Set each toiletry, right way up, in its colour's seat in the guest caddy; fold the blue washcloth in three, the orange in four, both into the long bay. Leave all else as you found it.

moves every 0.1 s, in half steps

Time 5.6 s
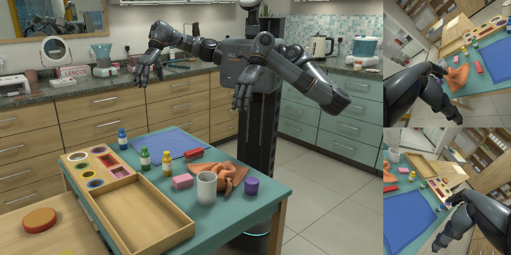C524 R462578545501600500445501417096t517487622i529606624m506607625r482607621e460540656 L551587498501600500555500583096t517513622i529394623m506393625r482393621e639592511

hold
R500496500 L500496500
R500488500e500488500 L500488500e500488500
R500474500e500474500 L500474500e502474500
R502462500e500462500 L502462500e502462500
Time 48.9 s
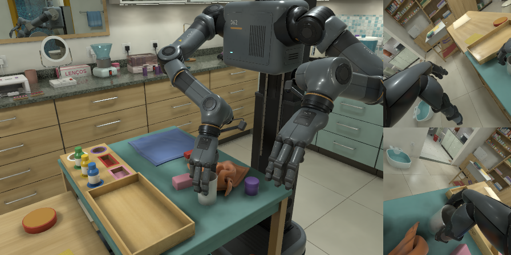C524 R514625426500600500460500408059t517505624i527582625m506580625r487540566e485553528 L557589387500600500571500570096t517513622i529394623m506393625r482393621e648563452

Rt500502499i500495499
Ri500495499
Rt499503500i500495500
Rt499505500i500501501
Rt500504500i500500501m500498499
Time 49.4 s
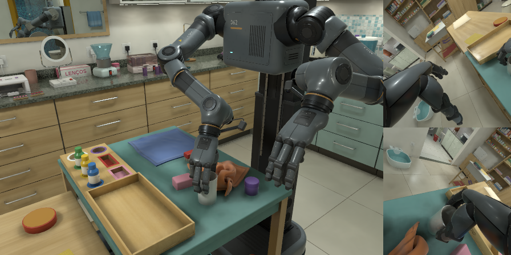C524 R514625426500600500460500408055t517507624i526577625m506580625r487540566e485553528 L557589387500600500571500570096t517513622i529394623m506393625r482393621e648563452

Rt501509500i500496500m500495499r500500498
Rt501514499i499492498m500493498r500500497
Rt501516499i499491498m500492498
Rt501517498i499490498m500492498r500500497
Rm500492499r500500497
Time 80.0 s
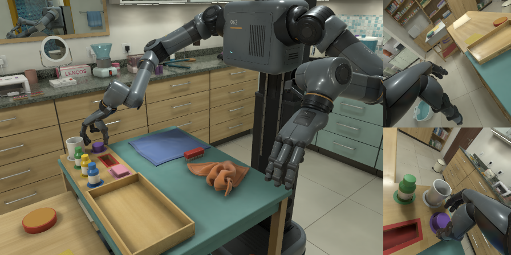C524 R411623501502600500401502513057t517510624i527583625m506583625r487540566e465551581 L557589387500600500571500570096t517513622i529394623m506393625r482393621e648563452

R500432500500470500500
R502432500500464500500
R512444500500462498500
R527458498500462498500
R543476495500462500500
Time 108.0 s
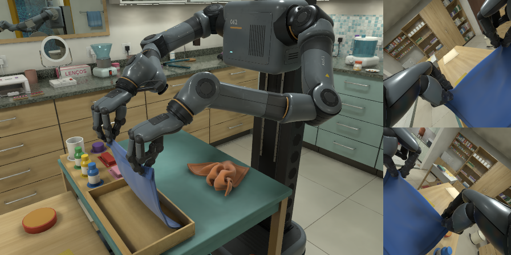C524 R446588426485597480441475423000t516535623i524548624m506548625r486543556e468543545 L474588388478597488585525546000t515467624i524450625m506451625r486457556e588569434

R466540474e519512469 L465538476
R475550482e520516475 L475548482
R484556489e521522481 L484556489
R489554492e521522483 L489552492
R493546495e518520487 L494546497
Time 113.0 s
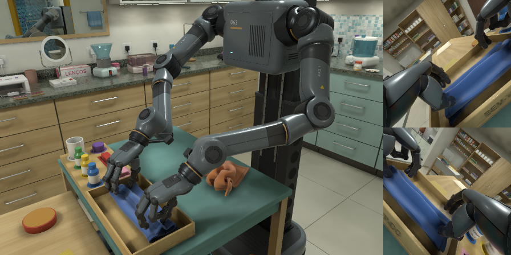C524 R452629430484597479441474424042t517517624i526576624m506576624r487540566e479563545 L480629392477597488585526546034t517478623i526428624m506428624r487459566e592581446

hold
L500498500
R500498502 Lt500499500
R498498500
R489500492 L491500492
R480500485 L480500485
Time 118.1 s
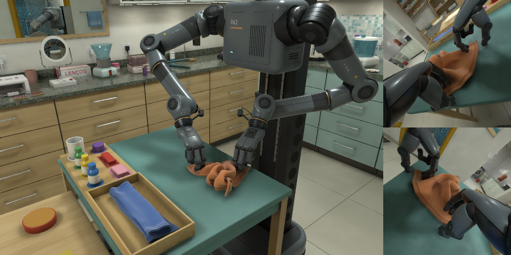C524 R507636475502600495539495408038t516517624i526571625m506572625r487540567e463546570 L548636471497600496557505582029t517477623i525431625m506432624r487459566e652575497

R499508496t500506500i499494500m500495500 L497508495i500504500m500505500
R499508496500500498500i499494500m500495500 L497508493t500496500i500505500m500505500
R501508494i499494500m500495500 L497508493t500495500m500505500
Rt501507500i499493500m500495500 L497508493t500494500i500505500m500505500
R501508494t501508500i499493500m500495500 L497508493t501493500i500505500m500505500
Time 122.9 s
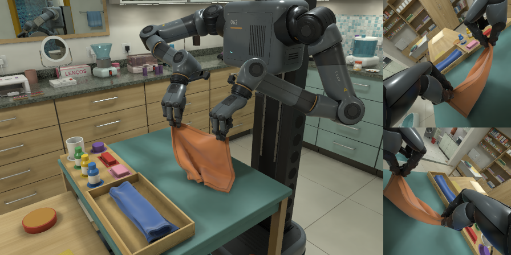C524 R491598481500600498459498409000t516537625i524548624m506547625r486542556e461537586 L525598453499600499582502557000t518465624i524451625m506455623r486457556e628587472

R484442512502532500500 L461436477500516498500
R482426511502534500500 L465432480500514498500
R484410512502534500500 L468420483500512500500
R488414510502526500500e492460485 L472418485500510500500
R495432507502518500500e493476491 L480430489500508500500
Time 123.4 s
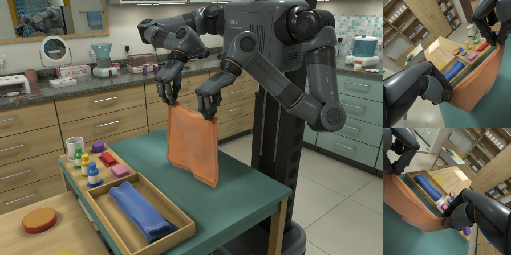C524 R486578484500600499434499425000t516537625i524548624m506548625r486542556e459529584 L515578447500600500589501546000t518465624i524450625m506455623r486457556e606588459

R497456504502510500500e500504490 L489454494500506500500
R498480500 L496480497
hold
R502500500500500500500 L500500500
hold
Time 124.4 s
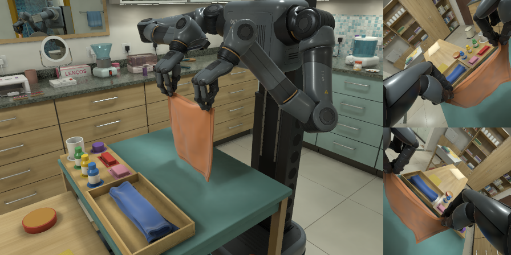C524 R486573485500600500431500428000t516537625i524548624m506548625r486542556e459530583 L514572447499600500590501544000t518465624i524450625m506455623r486457556e600587456

hold
hold
hold
hold
hold
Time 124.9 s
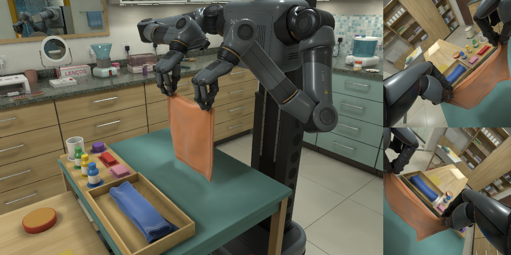C524 R486573485500600500431500428000t516537625i524548624m506548625r486542556e459530583 L514572447499600500590501544000t518465624i524450625m506455623r486457556e600587456

hold
R505512505e508544503 L507512505500500498500
R511526508e518582503 L513526508e521512522
R507540507e519570507 L509538506e532512530
R498548502 L498546500
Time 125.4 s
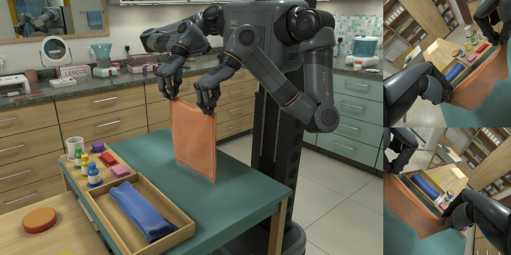C524 R487577486500600500431500428000t516537625i524548624m506548625r486542556e461541584 L515577448500600500590500544000t518465624i524450625m506455623r486457556e604588460

R476548484 L476548484
R457540469 L457542469
R448538461 L448538461
R447540463 L447540463
R455544468 L454544470
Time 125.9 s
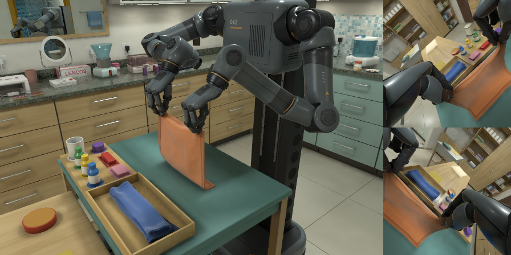C524 R477589478500600500431500428000t516537625i524548624m506548625r486542556e463545582 L505589440501600500590499544000t518465624i524451625m506455623r486457556e602588459

R462550473 L464550474
R467556478e504514488 L469556477
R471560479 L471560479
R471562479 L471562481
R473560481 L473560481
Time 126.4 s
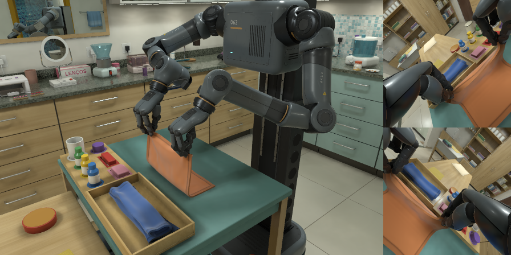C524 R468605472500600500431500428000t516537625i524548624m506548625r486542556e464550578 L496605434501600500590499544000t518465624i524451625m506455623r486457556e600588459

R478550486 L478550484
R486534490 L486534490
R493518495 L493518495
R498506498
hold
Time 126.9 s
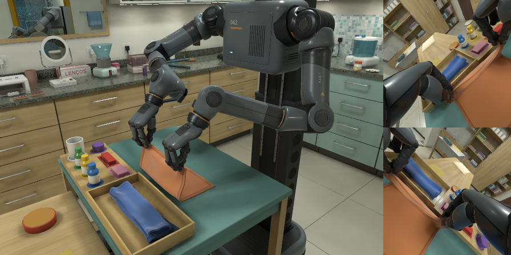C524 R464613469500600500431500428000t516537625i524548624m506548625r486542556e466554577 L493613431501600500590500544000t518465624i524451625m506455623r486457556e599588459

hold
R500500500500502498500 L500500500
hold
R500500500500500500500
R502500502 L502500502
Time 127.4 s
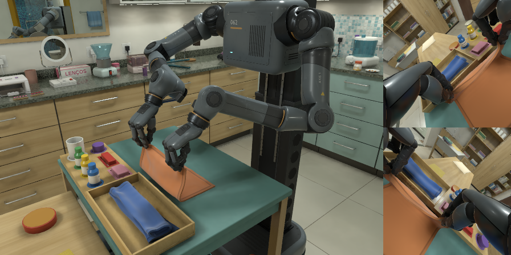C524 R464613469500600500431500428000t516537625i524548624m506548625r486542556e466554576 L493613431500600500590500544000t518465624i524451625m506455623r486457556e599589459

R511506508497500504500 L511506508499498504500
R522516516493498505500 L524516516497498508500
R533524524490496509500e512516528 L538524527494498511500
R540530529488496512500e515520533 L545530534493496515500
R541532531488498512500 L547532534493496515500
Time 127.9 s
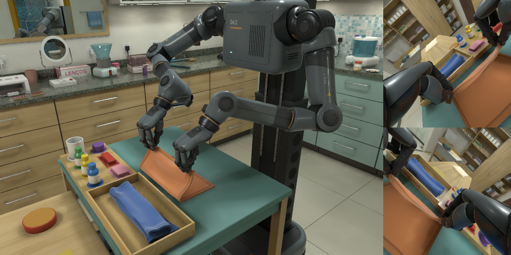C524 R471618474494600493433491427000t516537625i524548624m506548625r486542556e468557582 L500618436492600496588509546000t518465624i524451625m506455623r486457556e611591467

R541536531490498511500 L545534534494496513500
R538538527493498507500 L540536529494498509500t505459479
R535538524495498505500 L534538526497498506500
R529538521 L529536523
R525536520 L525536520
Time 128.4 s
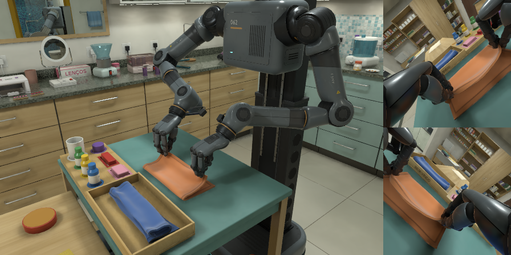C524 R480628481488598487435482426000t516537625i524548624m506548625r486542556e474564589 L510628444485599492586517547000t518464624i524450625m506455623r486457556e625590479

R519530517 L520530515
R514524512 L516522511
R507512505498500500500 L509512506
R504504503
L500502500
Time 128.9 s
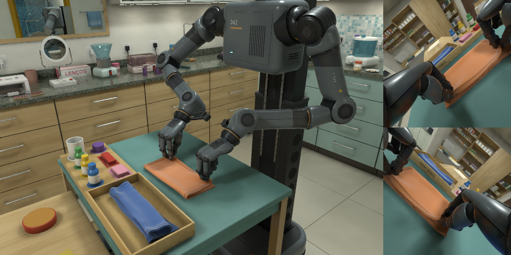C524 R484633484488598487435482426000t516537625i524548624m506548625r486542556e477567591 L513632446485599492587517547000t518464624i524450625m506455623r486457556e628589483

hold
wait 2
Rt506536482i499485493m500487491r500500501 Lt504465483i499517492m500510493r500500501
Rt503510495i501507501m500509499r500499504 Lt501488495i500497500m500492500r500501504
Rt501478500i503532502m500531501r500499505 L500498500t499515500i502475501m500469503r500503507
Rt501466499i503536501m500541500r500497507 Lt499526500i503470501m500465502r500501506
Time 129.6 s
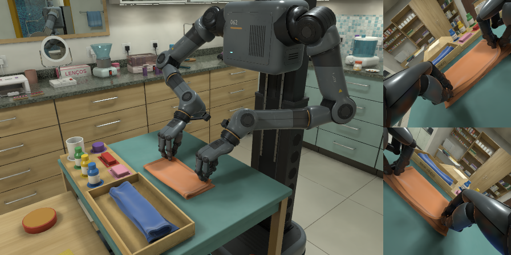C524 R484633484488598487435482426003t517538623i524557626m506557624r487542560e477567591 L513633446485599492587517547001t518462623i524444626m506446624r487459560e628589483

Rt500462500i503530499m500536500r500498507 Lt499531500i503474499m500469500r500500506
Rt500479499i502518498m500518499r500499505 Lt500518499i502485498m500486498r500500504
Rt500493499i501508498m500505499 Lt500506499m500495499
Ri500503499 Li500498500m500500501
Rm500499500 Lr500500501
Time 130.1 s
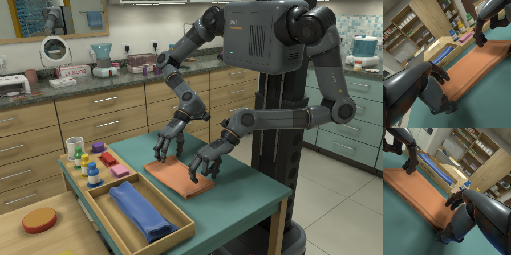C524 R484633484488598487435482426070t517503623i527590624m506590624r487540566e477567591 L513632446485599492587517547057t517490623i527417625m506417625r487460566e628589483

hold
hold
R500498500
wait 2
R506500503e496494497 L505498505
R514500510 L514500510
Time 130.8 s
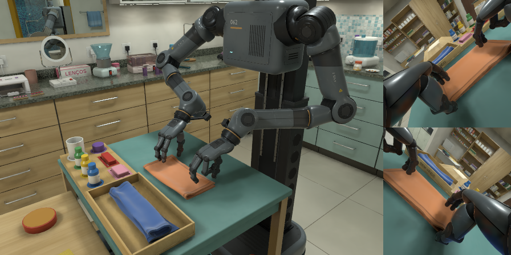C524 R484632484488598487435482426070t517503623i527590624m506590624r487540566e476566591 L514632447485599492587517547056t517490623i527417625m506417625r487460567e629589483

R525500520 L525500520
R534500528 L536498528500500502500
R532484526 L534482526500502502500
R522462516 L522460514500506500500
R509442506502496498500e483478507 L509448506500516498500
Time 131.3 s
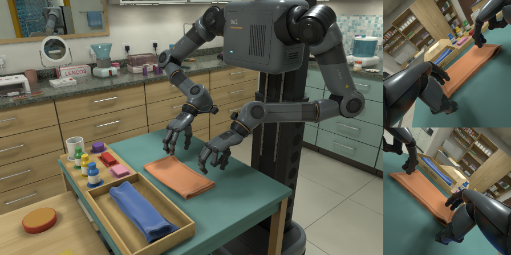C524 R492627490488598486435482426070t517503623i527590624m506590624r487540566e478566595 L521626453484598492588518544056t517490623i527417625m506417625r487460567e637586487

R503428505505492497500e473464506 L508454503501528496500
R503418507507490497500e472456508 L506464501500536498500
R502414512507488497500e474450512 L504472499500538498500
R486430526509486495500 L501480496500538498500
R454458547509484493500 L493490491498538498500
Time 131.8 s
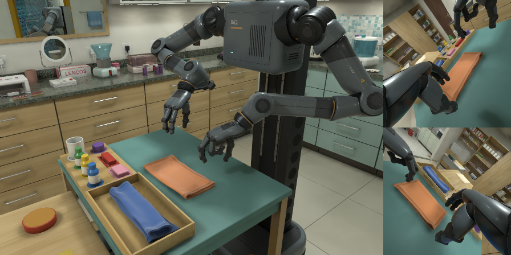C524 R489607494493599491443489418070t517503623i527590624m506590624r487540566e470553600 L522618452485599497598516513056t517490623i527417625m506417625r487460567e642578466

R431484562509482493500 L484498485498538498500
R420500568509484495500 L477502482500538498500
R418506568507486495500 L475504480500538498500
R418508566507486495500e516406549 L478506476500538498500
R427506559507486495500 L480508476500538498500
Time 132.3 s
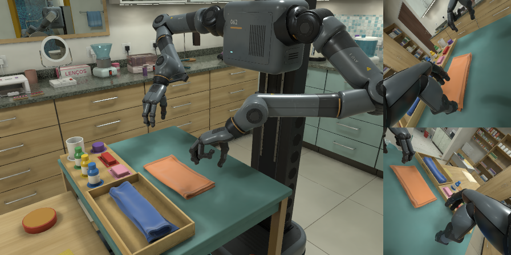C524 R468607512498600498456497410070t517503623i527590624m506590624r487540566e472528618 L516619447486599501596514477056t517490623i527417625m506417625r487460567e635565442

R442504547507488495500 L478508476500536498500
R462504532 L477508478500536498500
R484502514 L479510478500538498500
R495500503500500500500 L481514481500538498500
L483516483500538498500
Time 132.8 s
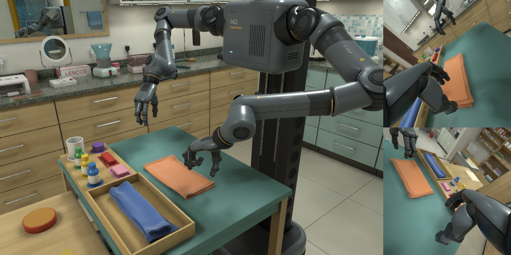C524 R461608518500600500459500409070t517503623i527590624m506590624r487540566e474520621 L510622441489599505583512445056t517490623i527417625m506417625r487460567e622557429

L486518488500538498500
L487522490498538498500
L491522492498534498500
L493518495500528498500
L496514497500518498500
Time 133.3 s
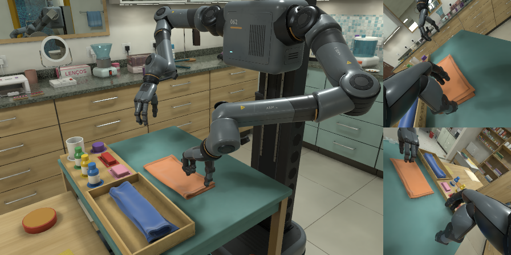C524 R461608518500600500459500409070t517503623i527590624m506590624r487540566e474520621 L508627439493599508563510423056t517490623i527417625m506417625r487460567e609559427

hold
L500502498
hold
hold
hold
L502512500
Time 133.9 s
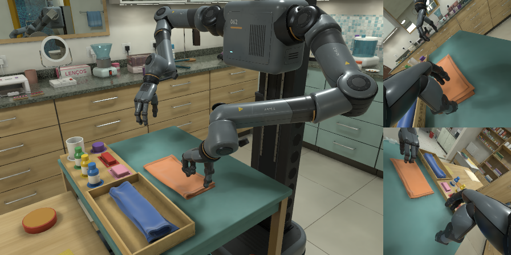C524 R461608518500600500459500409070t517503623i527590624m506590624r487540566e474520621 L508628439494599508562510422056t517490623i527417625m506417625r487460567e607560427

L504526499500498500500
L504536499
L502536498498498500500
L502528500
L500516500
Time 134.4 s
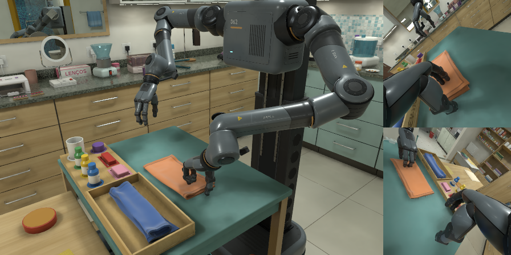C524 R461608518500600500459500409070t517503623i527590624m506590624r487540566e474519621 L508635438494600507563509423057t517490623i527417625m506417625r487460567e606562429

L502516500
R498502498
Lt499499501
Lm500500499
Lt499496501i500502500m500503500
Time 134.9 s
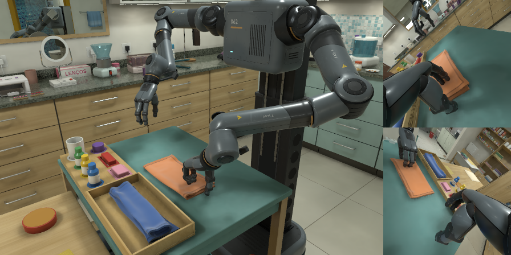C524 R462608518500600500459500409070t517503623i527590624m506590624r487540566e474520621 L508635438494600506563508423056t517490624i527417625m506417624r487460567e606562428

L502512500t500495500i500504500m500505500
L500508502
Li500505500m500505500
L497508504t500495500i500505500m500505500
L497508506i500505500m500505500
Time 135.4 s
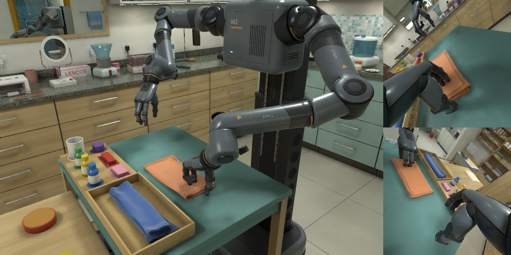C524 R462608518500600500459500409070t517503623i527590624m506590624r487540566e474520621 L508635439494600506563508423052t517490624i526422625m506423625r487460567e606562428

L497508506t500499500i499506500m500506500
L497508506t500499500i499506500m500506500
Li499506500m500506500
L499508504t500498500i499507499m500506499
L499508504i499507499m500506499
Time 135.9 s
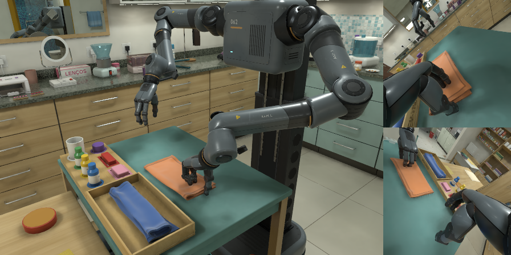C524 R462608518500600500459500409070t517503623i527590624m506590624r487540566e474520621 L507635440494600506563509423048t517494623i526430625m506430625r487460567e606563429

L497508504t500497500i499507499m500506499
L497508504m500505500
Lt500496500i500505500m500505500
L499508504t500496500i500504500m500505500
L497508504i500505500m500505500
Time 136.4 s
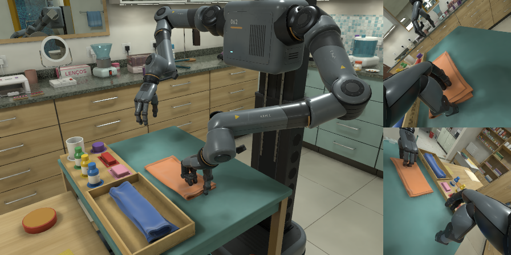C524 R461608518500600500459500409070t517503623i527590624m506590624r487540566e474520621 L506635441494600506563509423043t517496623i525436625m506436625r487460567e605563429

Li499505500m500505500
L500508502i500505500m500505500
L500508502i499506500m500506500
L500508502i499506500m500506500
L500508502i499507500m500506500
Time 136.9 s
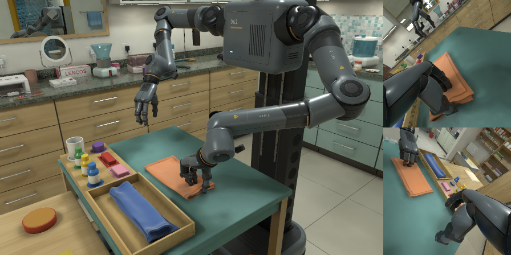C524 R461608518500600500459500409070t517503623i527590624m506590624r487540566e474520621 L506635442493600507563509423035t517493623i524442625m506442625r487460567e605563429

Li499507499m500506499
Li499508499m500506499
Li499508498m500506499
L503508494
Lm500506500
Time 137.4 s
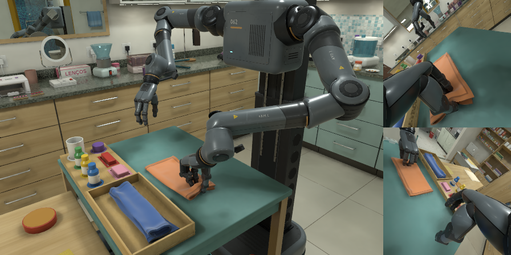C524 R461608518500600500459500409070t517503623i527590624m506590624r487540566e474520621 L505635442493600507563510423026t517492623i524450625m506449624r487460567e605563429

L503506494t500486500i500504499m500503499
Lt501471496i499511496m500509495r500500497
L503502496t503458490i498518492m500515490
L503494496t504461486i498519490m500518489r500500497
L502482498t504465487m500516491r500500497
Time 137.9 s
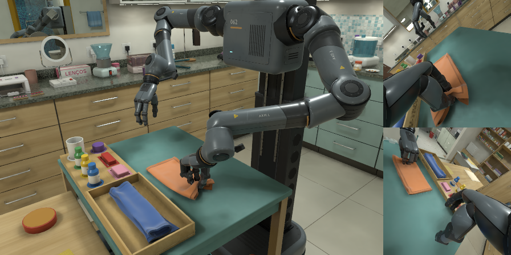C524 R461608518500600500459500409070t517503623i527590624m506590624r487540566e474520621 L506634442494600507563509423004t517475622i523455623m506455622r487460564e605563429

L502468498t504465487r500500497
L502460500t504465486r500500497
L502466500t504464486r500500497
L500474500t504464485
L498486500r500499497
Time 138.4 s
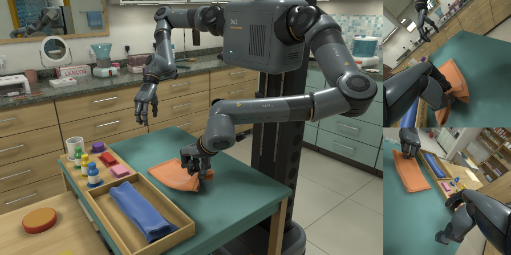C524 R461608518500600500459500409070t517503623i527590624m506590624r487540566e474520621 L506625442494600507563509423003t517474623i523453624m506455623r487459559e607560427

Lt504464485
Lr500499498
L502500500r500499499
Lr500499499
Lr500499499
hold
L498492502
L489472508
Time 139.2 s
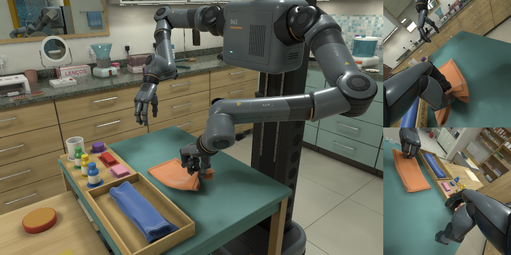C524 R461608518500600500459500409070t517503623i527590624m506590624r487540566e474520621 L506625442494600507563509423003t517474623i523453624m506455623r486457556e607560427

L479446515
L472420522
L467404525
L465398527
L464398520
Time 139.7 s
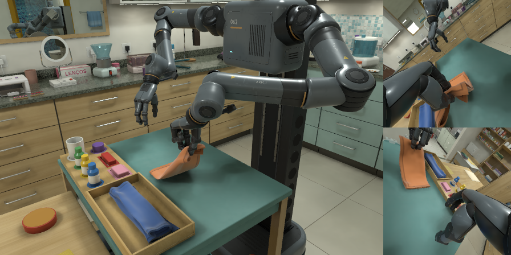C524 R461608518500600500459500409070t517503623i527590624m506590624r487540566e474520621 L498604448494600507563509423003t517474623i523453624m506455623r486457556e602555423

L465396502
L469400481
L473410455
L479420434e470458485
L481432418
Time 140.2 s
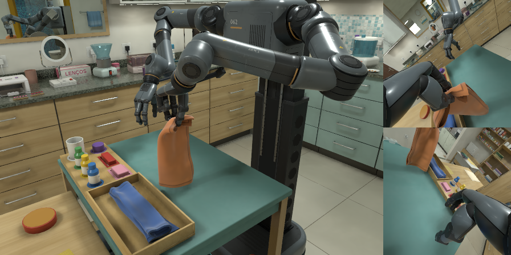C524 R461608518500600500459500409070t517503623i527590624m506590624r487540566e474520621 L490578440494600507563510423003t517474623i523453624m506455623r486457556e593545419

L483442408498500498500
L481456406498502498500
L477468407496502497500
L470478410494502497500
L468488412493504495500
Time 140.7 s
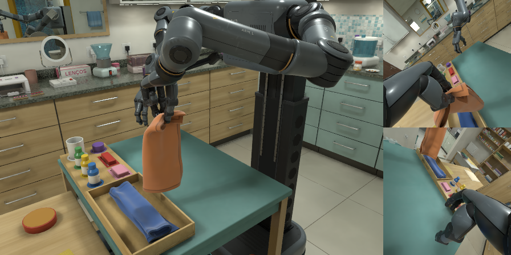C524 R461608518500600500459500409070t517503623i527590624m506590624r487540566e474520621 L485566415496600506562507422003t517474623i523453624m506455623r486457556e581537419

L466496413493504495500
L467500420493504495500
L472502435492504497500
L481502454492502497500
L492500476
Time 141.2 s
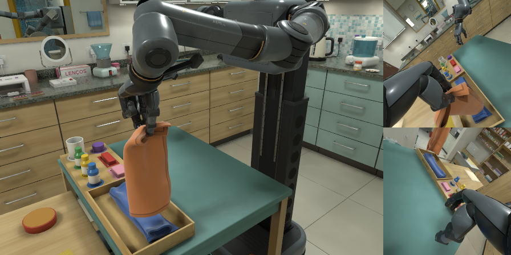C524 R461608518500600500459500409070t517503623i527590624m506590624r487540566e474520621 L478566396500600502559502419003t517474623i523454624m506455623r486457556e559526425

hold
hold
hold
hold
hold
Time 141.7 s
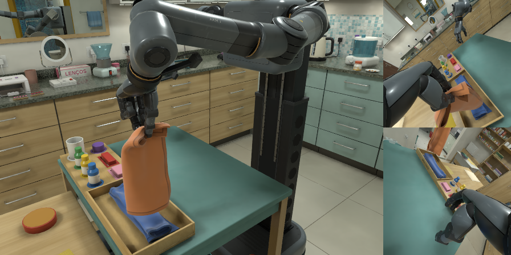C524 R461608518500600500459500409070t517503623i527590624m506590624r487540566e474520621 L477566395500600501559500419003t517474623i523454624m506455623r486457556e558525426

hold
hold
hold
hold
hold
